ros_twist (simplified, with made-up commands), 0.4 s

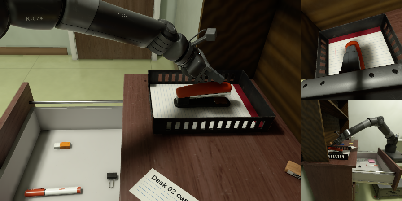R 905 223 332, 81 -13 -57, -15 -99 0, 0. Camera 550 -349 720, 20 77 -60, 97 -22 4

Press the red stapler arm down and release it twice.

twist: {linear: {x: 0.000, y: 0.000, z: 0.005}, angular: {x: 0.00, y: 0.00, z: 0.00}}
gripper: {position: 0.000}
